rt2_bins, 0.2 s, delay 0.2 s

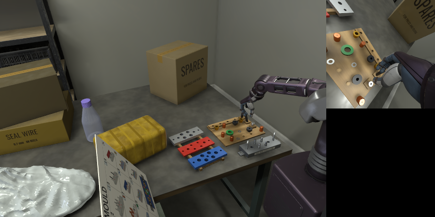R 625 -163 84, -14 -17 -97, 90 39 -20, 20, tips 13 23 104, 20 55 106, 5 56 105, -8 34 55, -18 32 49. Base. Camera -256 405 741, 84 -14 -52, -20 -98 -7

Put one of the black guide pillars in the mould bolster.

0 133 127 125 128 129 131 190 128 128 128 128 128 128 128 128 128 128 128 128 128 128 128 128 128 128
